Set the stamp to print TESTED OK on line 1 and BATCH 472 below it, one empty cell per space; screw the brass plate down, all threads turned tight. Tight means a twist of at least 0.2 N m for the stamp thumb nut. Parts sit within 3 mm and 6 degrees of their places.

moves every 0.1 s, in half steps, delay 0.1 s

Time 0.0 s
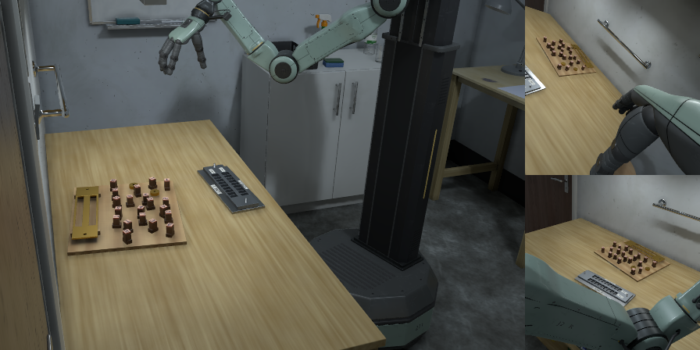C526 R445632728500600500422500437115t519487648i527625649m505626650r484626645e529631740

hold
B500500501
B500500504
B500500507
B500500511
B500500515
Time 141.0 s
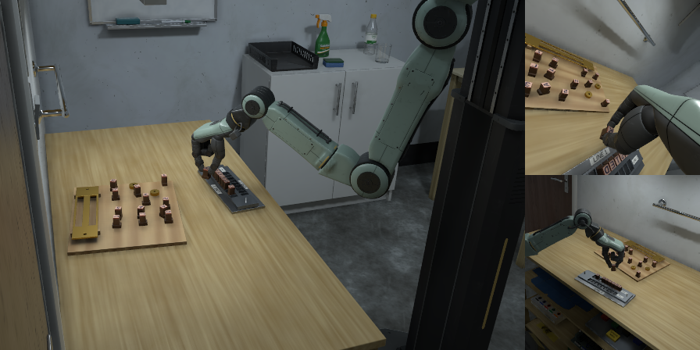C526 R473672617491599510407488535002t519540649i521569651m508553578r487550570e579654576

R563502474505434503500
R564508475504436505500
R564516475503436507500m500500499r500501499
R555526479503446507500
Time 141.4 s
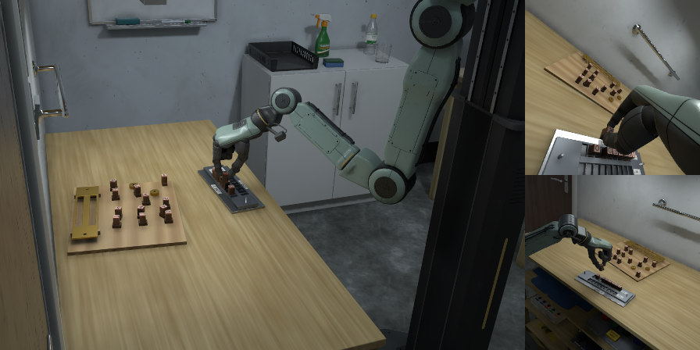C526 R487673611482598509402483486003t519540649i521569651m508554576r487551568e591656574

R532538488502464504500
R513538494500480500500
R503524499498492499500
R500510500
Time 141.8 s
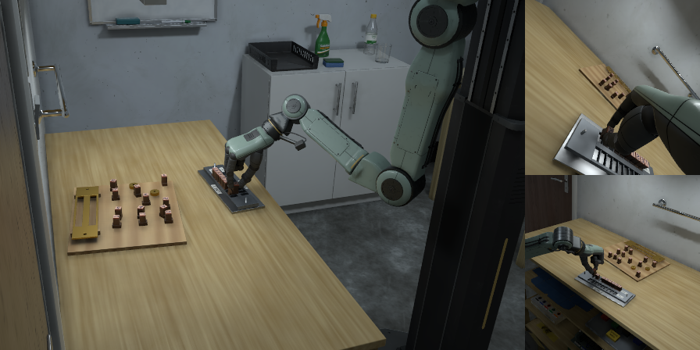C526 R493680609478597506409481463002t519540649i521569651m508554576r487551567e596657572

R500504500500500500500
hold
hold
hold
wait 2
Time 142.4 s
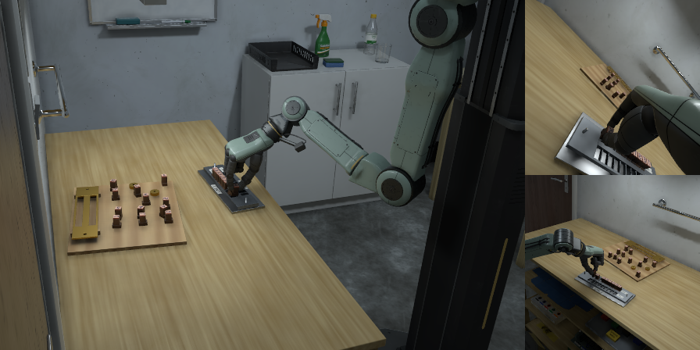C526 R493680609478597505409481463002t519540649i521569651m508554576r487551567e596657572

hold
R499498502
R498500503501500498500
R498504503
R500506500
R503506499
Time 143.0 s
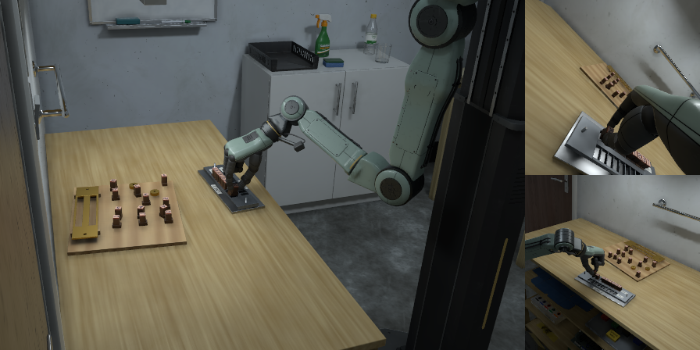C526 R492681609478597506409482463002t519540649i521569651m508554576r487551567e595657573

R504504501501500498500
R500502500503500492500
R496502499504500486500
R494504498507500486500
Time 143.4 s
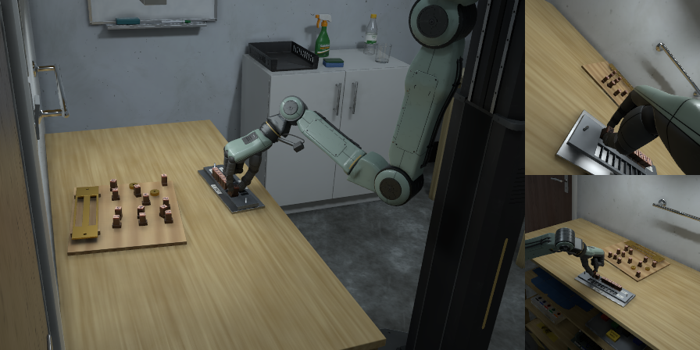C526 R492682609482598507408486463002t519540649i521569651m508554576r487551567e595657573

R495502497506502487500
R498500496
R501500496499500497500
R499502497493500496500
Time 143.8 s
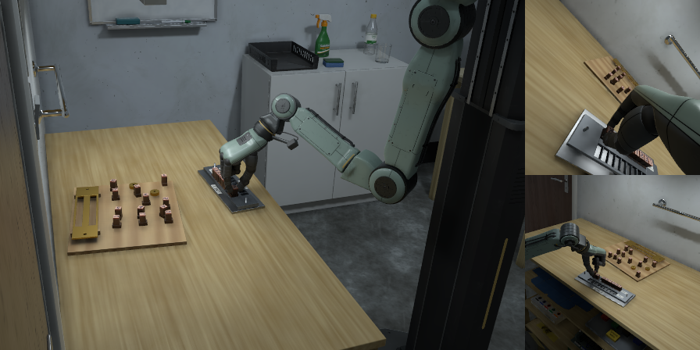C526 R492682609489599511407494463002t519540649i521569651m508554576r487551567e592656574

R498504503487500494500
R494504508484500492500
R494504508484500492500
R497502505
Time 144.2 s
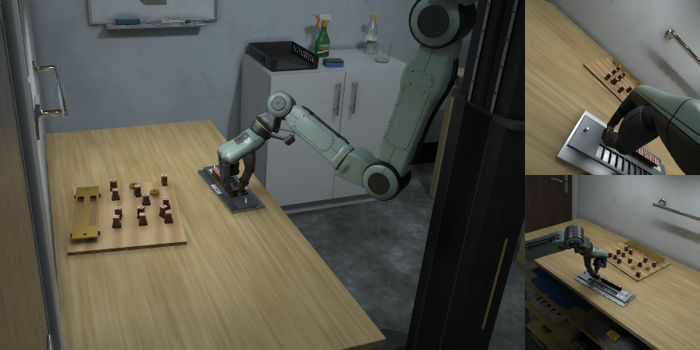C526 R491683609494600501407495464002t519540649i521569651m508554576r487551567e588656577

hold
hold
hold
hold
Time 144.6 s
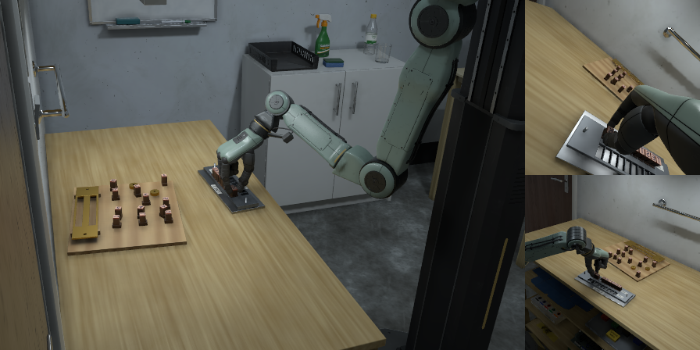C526 R491683609495600499407495464002t519540649i521569651m508554576r487551567e586655579

R499502502t501504499i501496499
R499504502t500501500i500499500
R500504500t500499500i500501500
hold
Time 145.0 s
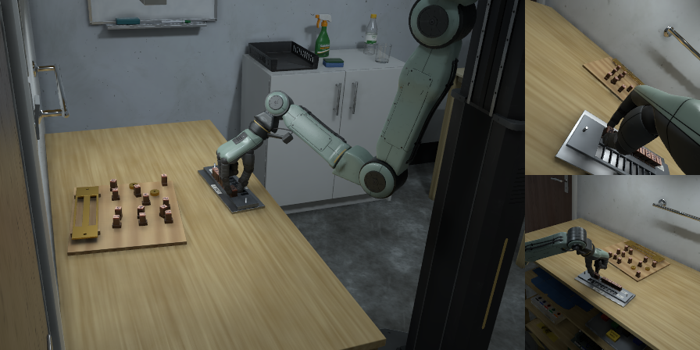C526 R491684610495600499407495464004t519539649i521570651m508554576r487551567e586655579

Rt500499500i500501500
R500496500t500499500i500501500
R500490500t500495500i499505500m500500501r500500501
R500482500498500499500t500495500i499507499m500500502r500498506
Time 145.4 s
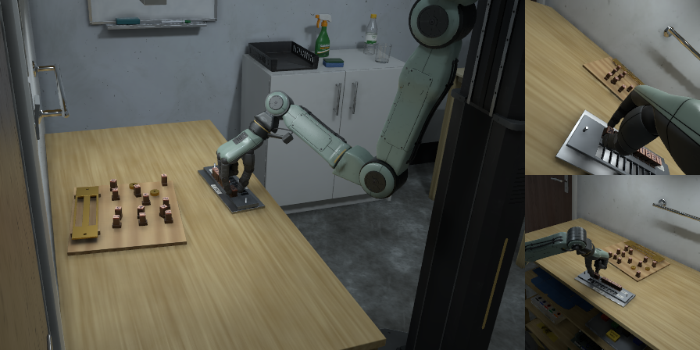C526 R491683610495600499407495464006t519538649i521571651m508554576r487551567e586655579

R492474497497506501500t500497500i499505499m500499508
R481470492497516501500m500499505r500499506
R454474479496532499500t501502500m500499509r500499507
R430484468493548500500r500499506
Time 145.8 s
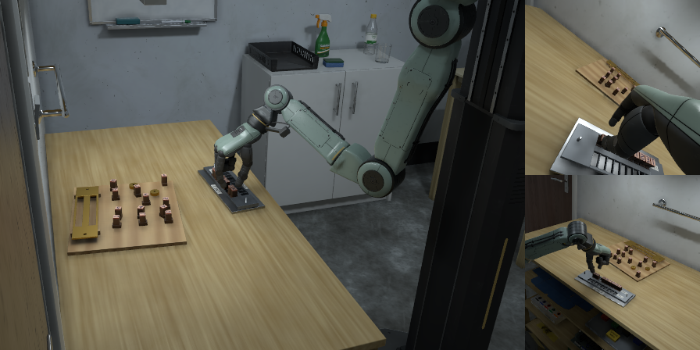C526 R488678608495600497404495472012t519534649i521577650m508553582r487549574e585655579

R423490464492554502500m500500506
R425494465492556504500r500500502
R428496467494556506500m500500502
R432498469496556507500
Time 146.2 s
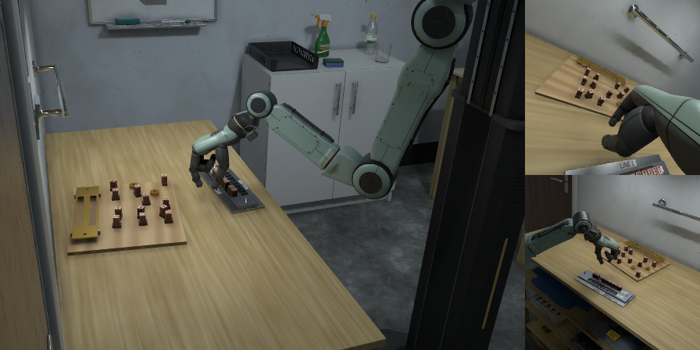C526 R471676601493600493401494513010t520536649i521577650m508552589r487548579e581654577

R434500469496556507500
R434500469496554507500
R434500469496554507500
R434502469496554507500
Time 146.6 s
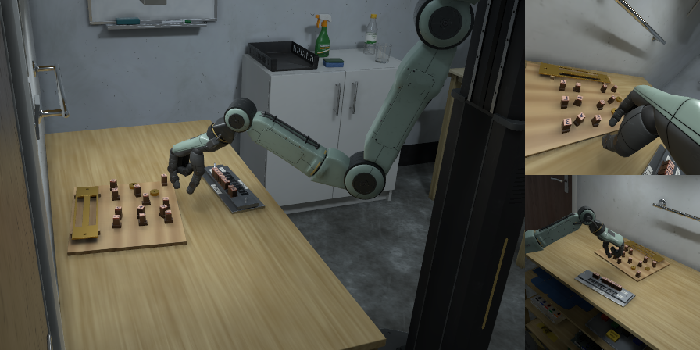C526 R457676594486599494415491552010t520536649i521577650m508552589r487549580e573653573

R436502467498556506500
R436500467500556507500
R434500466500554507500
R436500467500550507500
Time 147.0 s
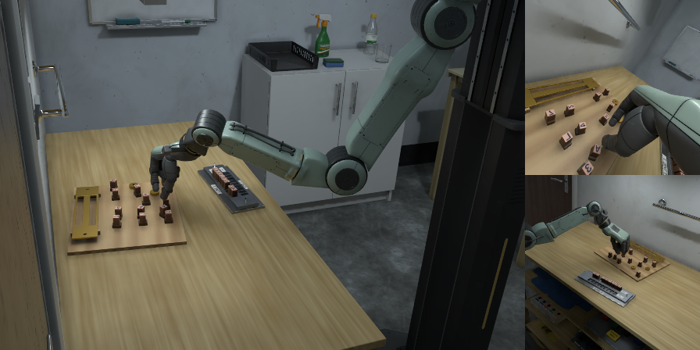C526 R442676587480598499444489582010t520536649i521577650m508552589r487549580e559647567

R442500471500544507500
R451502477500536507500
R457502478499532504500
R459502478499528504500
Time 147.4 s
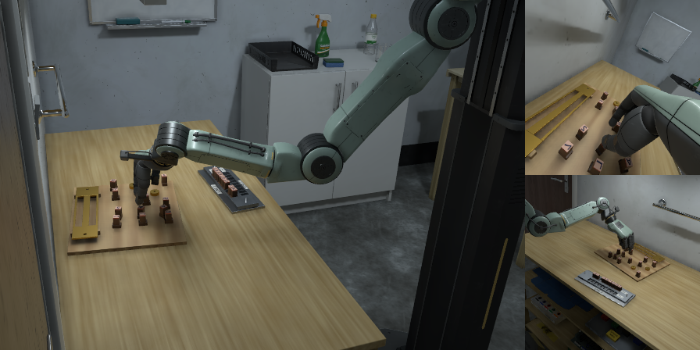C526 R430676581476597506474487596010t520536649i521577650m508552589r487549580e542637561

R462502482501526506500
R468506483501522503500
R473510487501520503500
R476512489501518503500
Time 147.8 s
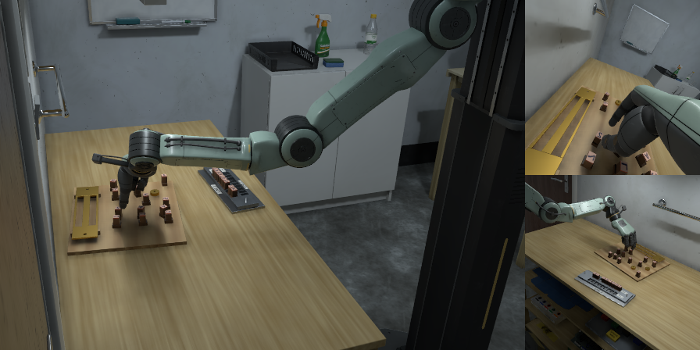C526 R422677577475596511493487599010t520536649i521577650m508552589r487549580e529625555

R484508492
R495506497500504500500
hold
hold
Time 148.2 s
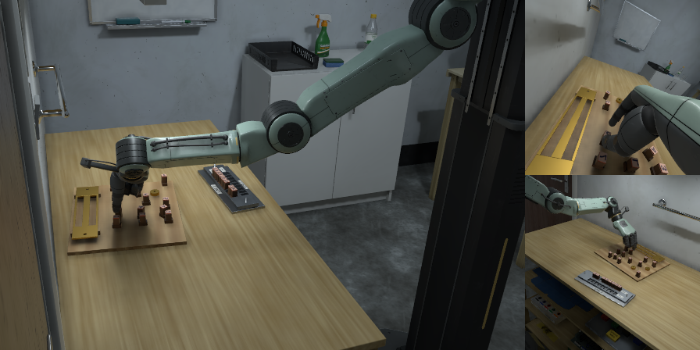C526 R419679576475596514500486599010t520536649i521577650m508552589r487549580e521615553

R500500500
hold
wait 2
R501512498
R501524498
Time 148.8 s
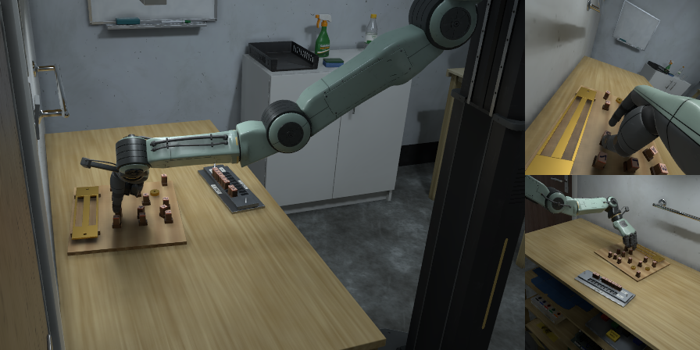C526 R419680576474596513500486599010t520536649i521577650m508552589r487549580e521615553

R500520500
R497510501
R500504500
hold
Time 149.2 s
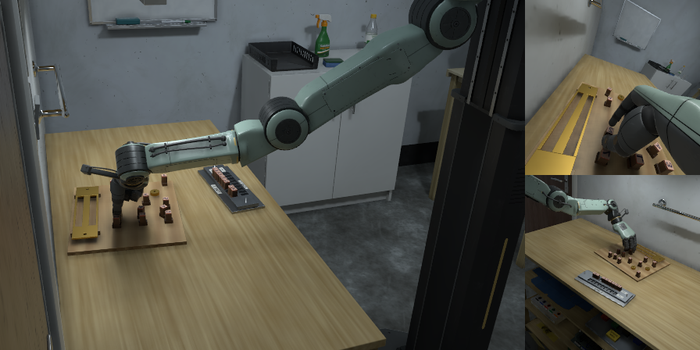C526 R419683576475596513500486599010t520536649i521577650m508552589r487549580e520613553

hold
hold
Rt500501500
Rt500504500i501496500
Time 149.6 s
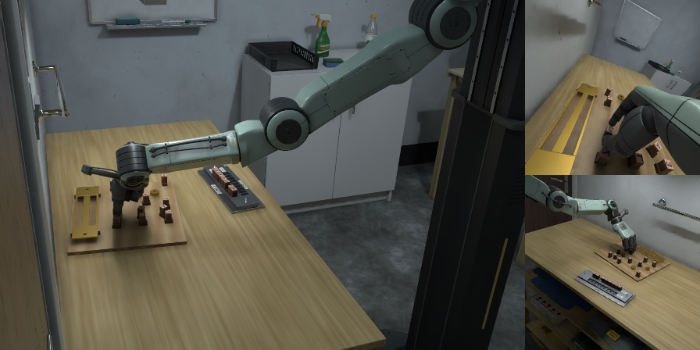C526 R419684576475596513500486599010t520536649i521577650m508552589r487549580e520613553

Rt500506500i501495500
hold
Rt499505500i500495500
Rt500501500i500499500
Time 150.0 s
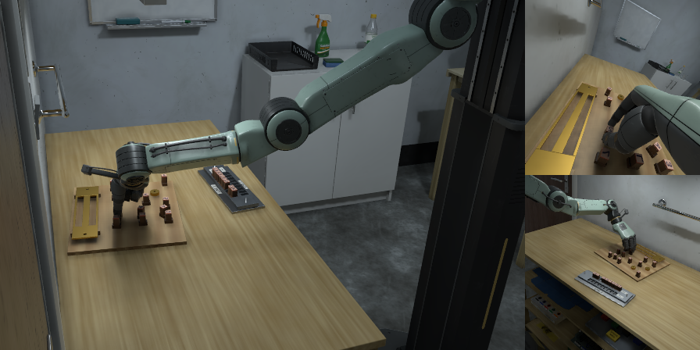C526 R419684576475596513500486599003t520541649i521573650m508552589r487549580e520613553

Rt500504499i500496499m500500499r500500499
Rt501508497i501493497m500500496r500500496
hold
R500488500500498500500t500509498i501492498m500500496r500500496
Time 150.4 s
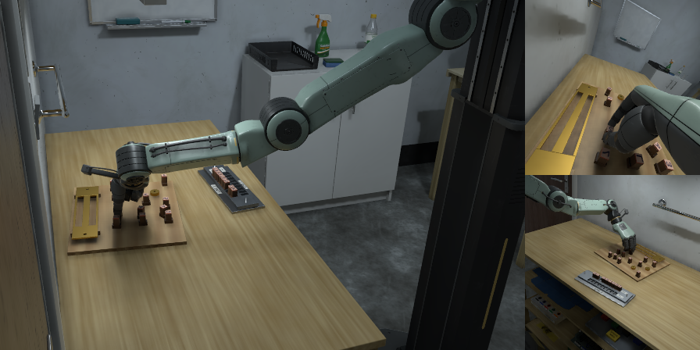C526 R419684576475596513500486599001t520542649i521572650m508552587r487549577e520613553

R500466500m500500496r500500497
R507462504500494500500t501508498m500500496r500500497
R516474508501488498500m500500496r500500497
R524484511501484498500m500500496r500501497
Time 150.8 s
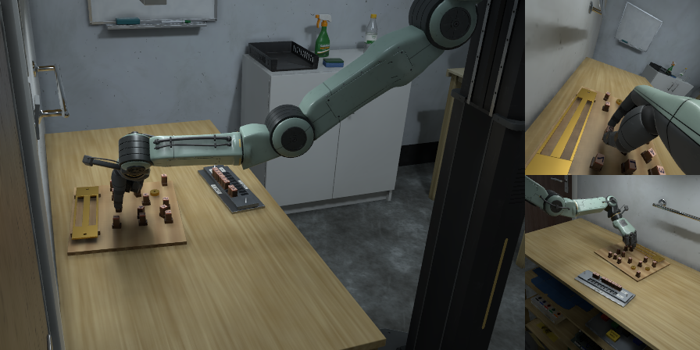C526 R420677576474596512496486599001t519542649i521572650m508552582r487549573e523618553

R526486512501482498500
R527486513501482498500m500500496r500501497
R524484514501482498500
R531488515501480498500
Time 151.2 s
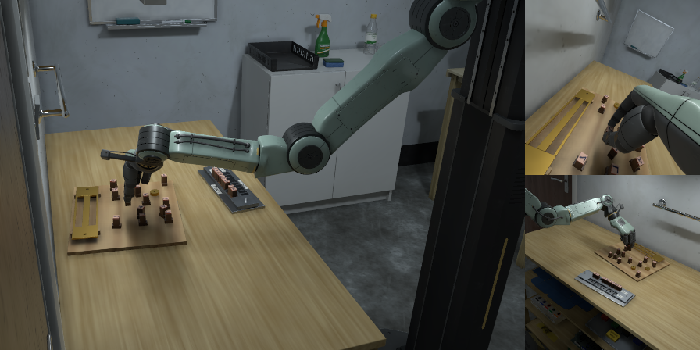C526 R425674579474596510482486597001t519542649i521572650m508553578r487550570e534629557

R542492520503474499500m500502499r500501498
R551494524503468499500
R552494527501468498500
R553496528501464498500
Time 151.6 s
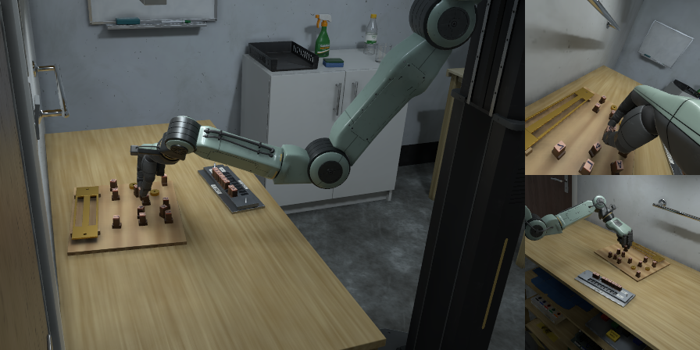C526 R435672584473596505462484591002t519542649i521572650m508554576r487551568e547640561

R563498532503456499500
R572500536503450499500
R576498538503448499500
R572498536503448499500
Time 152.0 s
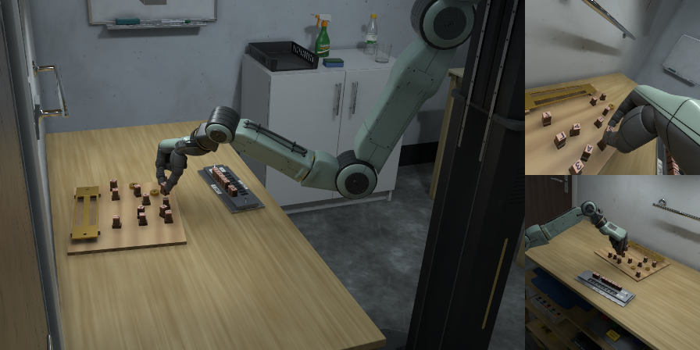C526 R449671590474596498433483573002t519542649i521572650m508554576r487551567e566650568

R567500533504450498500
R566502534504452498500
R568502535503450499500
R569502534502450501500
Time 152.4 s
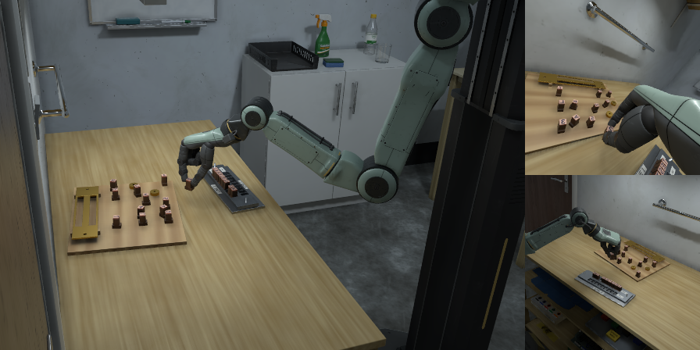C526 R465671598477597491411482542002t519542649i521572650m508554576r487551567e582655572

R569502534503450499500
R572504536504448501500
R574504537503446502500
R582510543503444499500
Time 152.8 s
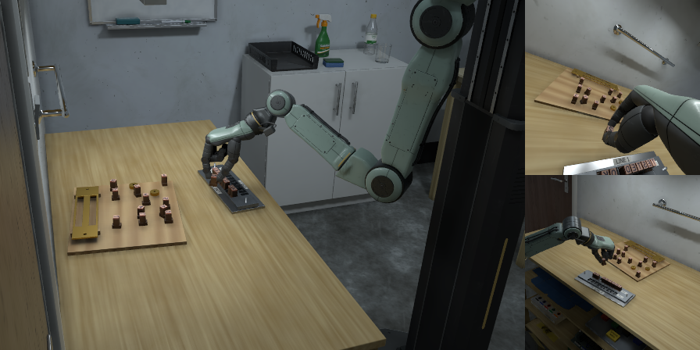C526 R480671605479597486402480505002t519542649i521572650m508554576r487551567e589656575

R592516546503442499500
R577528539503452499500
R547542524501466498500
R521540509499480497500
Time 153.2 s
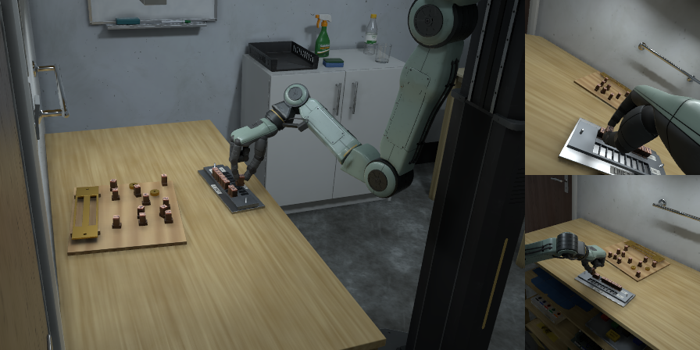C526 R498676614483597482408478468002t519542649i521572650m508554576r487551567e590655580

R506524502
R500510500
hold
R502500501
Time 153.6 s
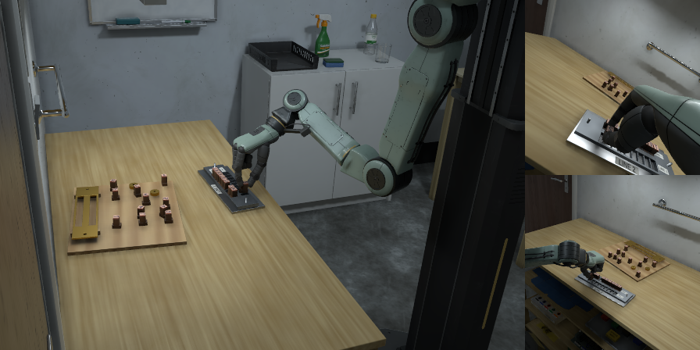C526 R499680614485597480410479463002t519542649i521572650m508554576r487551567e590655581

hold
R498500499
R498500499
hold
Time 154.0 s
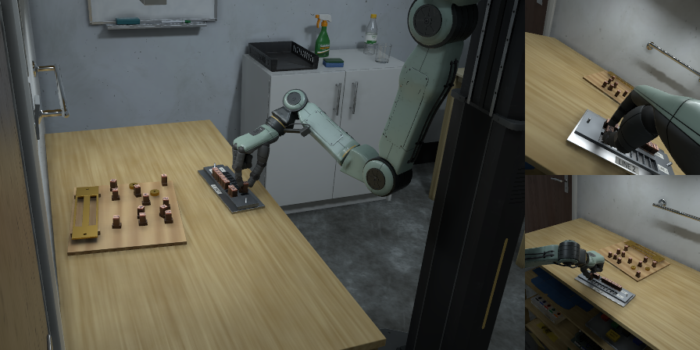C526 R499680614486597480410479463002t519542649i521572650m508554576r487551567e589655581

hold
R502500497500502500500
R504502493
R503506495499502502500
R501506498
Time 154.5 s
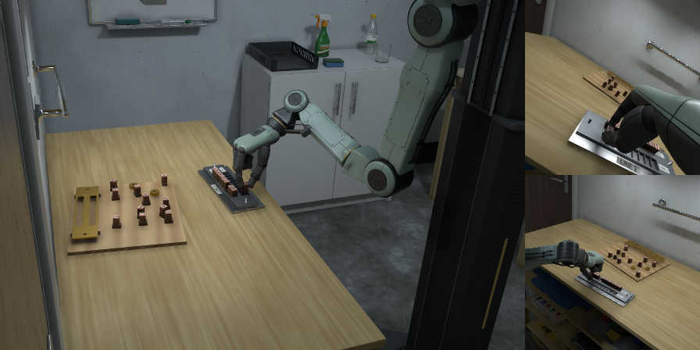C526 R500681614485597480409479464002t519542649i521572650m508554576r487551567e590655581

R503504502
R503504502501500498500
R500502500504500493500
R497502498506502487500
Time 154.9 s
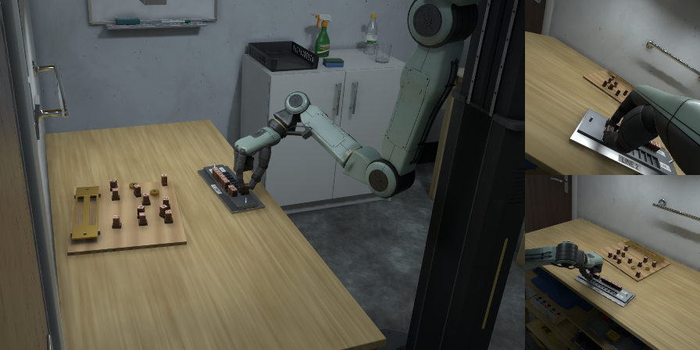C526 R500682614486597480409479464002t519542649i521572650m508554576r487551567e591656580

R493502496507502486500
R493502496506500487500
R496500495504500493500
R501500496499500497500
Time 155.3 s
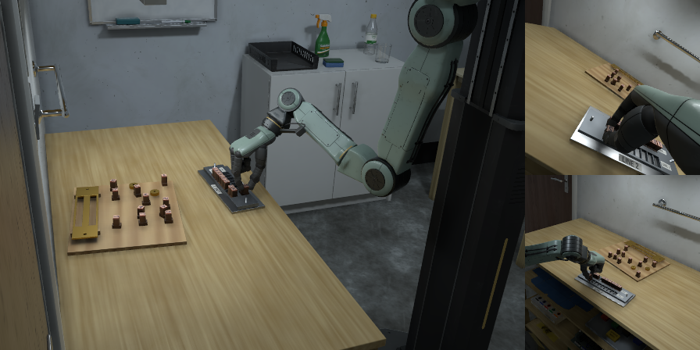C526 R499682613495599485407490464002t519542649i521572650m508554576r487551567e588655581

R500502500493500496500
R497504505487500494500
R496506507483500493500
R496506507484500492500
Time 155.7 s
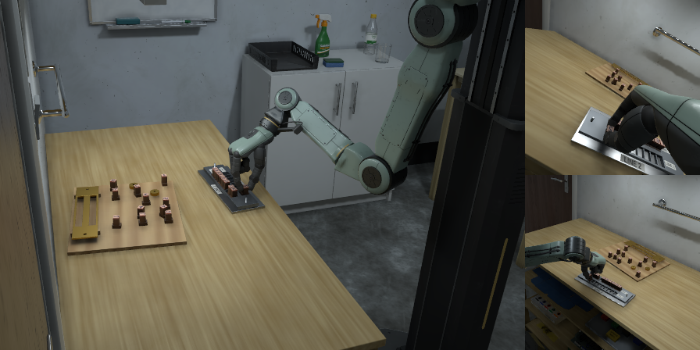C526 R499683613498598479407491465002t519542649i521572650m508554576r487551567e586655583

R497504505491500496500
Rt503508498r499501500
R500500500500500500500
hold
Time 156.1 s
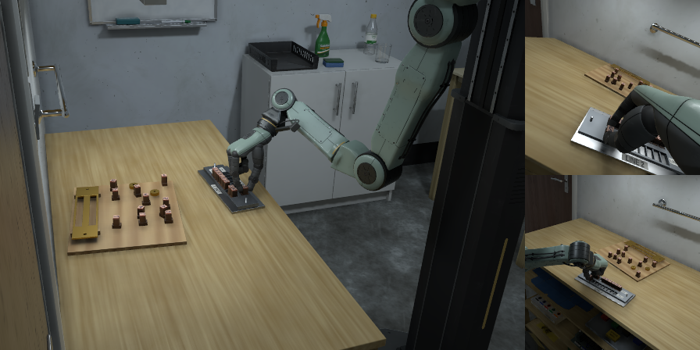C526 R499684614501596473407491465002t520542649i521572650m508554576r486551567e584654586

Rt502506498i501494498
Rt500502499i500498499
R500502500t499500500i500501500
R500504500t500499500
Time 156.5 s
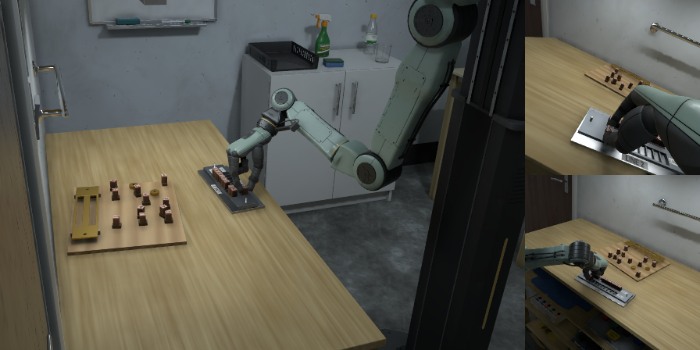C526 R499684614501596473407491465003t520541649i521572650m508554576r486552567e584654586

Ri500501500
Rt501499500i500501500
R502496501t500497500i499503500
R503490502t500494500i499505500m500499503r501498503
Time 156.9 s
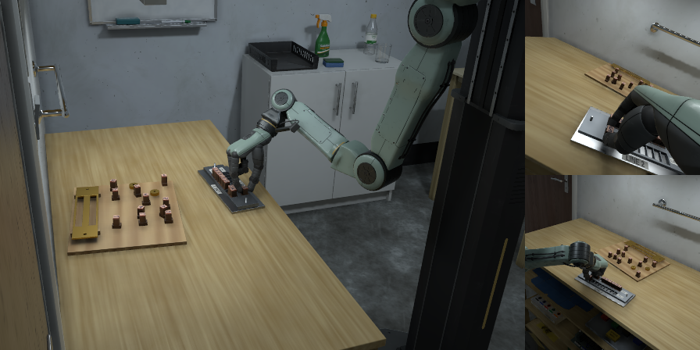C526 R499684614501596473407491465005t520540649i521574650m508555576r486552567e584654586

R502482501t500496500m500499504r501497507
R495474497502502501500i500501500m500498509r501497508
R482468488m499500506r500499507
R455474470504504501500m499501505r500500505
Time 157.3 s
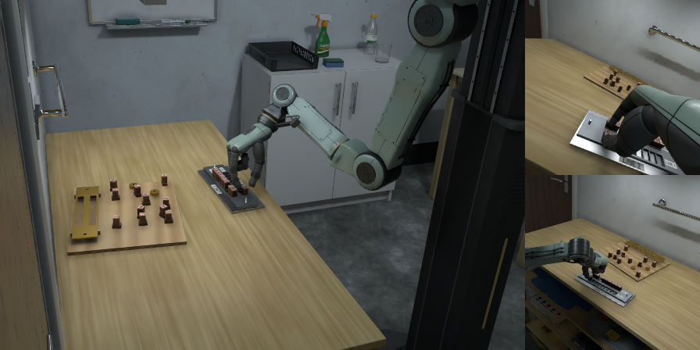C526 R498680614500597474406491466010t520536649i521578650m509552583r487548575e584653586

R429484455507508500500m500500503r500500504
R412490444509510501500m500500503
R404494439508510503500
R403496440508510503500m500500502
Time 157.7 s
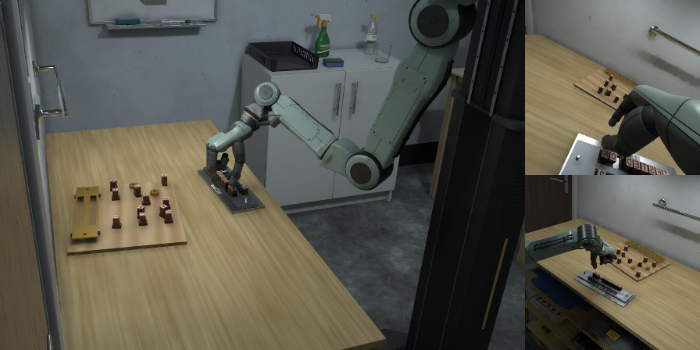C526 R482676604499598479405493471010t520535649i521577650m508553587r487548579e578653585

R403496440509512504500m500500502
R401498439509512504500
R402500438509512504500
R402500438509512504500
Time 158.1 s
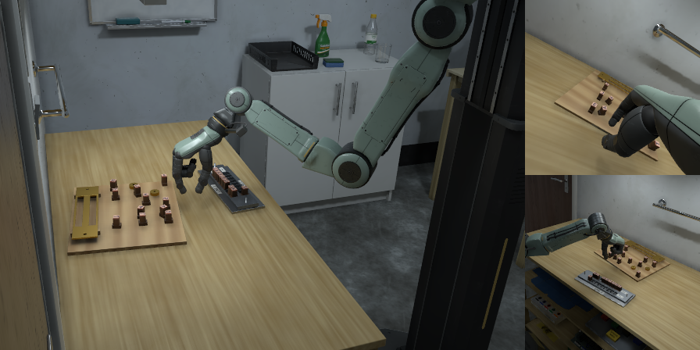C526 R460676591497599486403494478010t520535649i521577650m508553589r487548579e568650582

R402500438509512504500
R401500439509512504500
R401502439509512501500
R403504440509510501500
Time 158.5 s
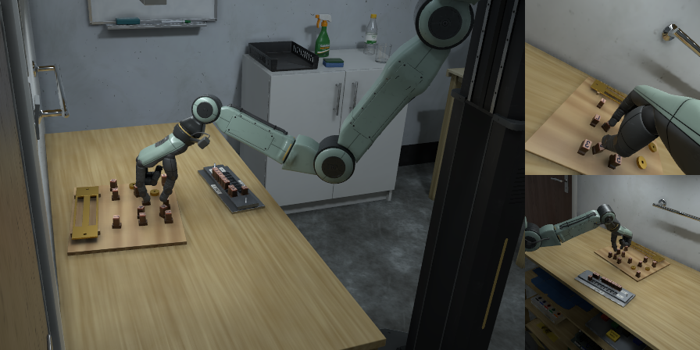C526 R439676578495600493401494486010t520535649i521577650m508553589r487548579e555645577

R408506444509510504500
R429512455508508503500
R452516468505506503500
R476514486
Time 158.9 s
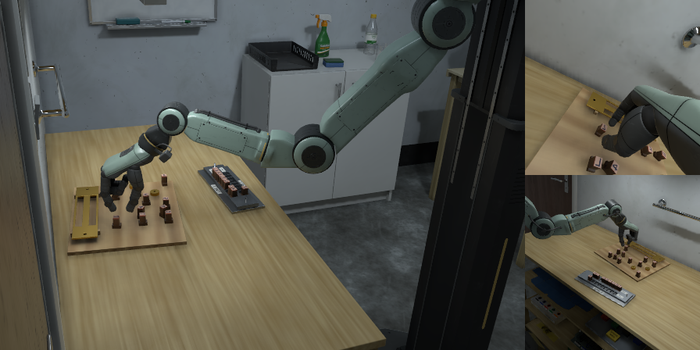C526 R421678567495600499400495492010t520535649i521577650m508553589r487548579e540635571

R492508497502500501500
hold
R502502501
hold
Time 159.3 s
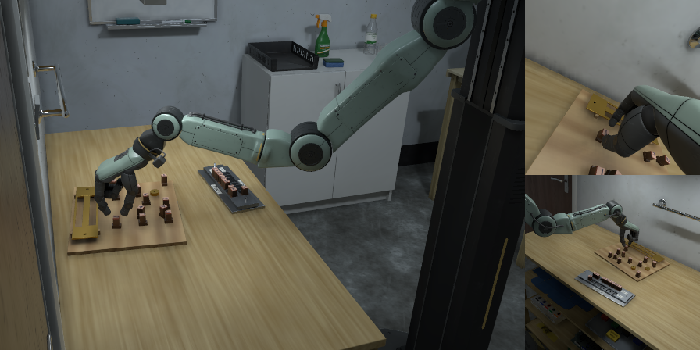C526 R419679566495600500400495493010t520535649i521577650m508553589r487548579e537634570

hold
hold
R501512503500502500500
R502522501
R502522501
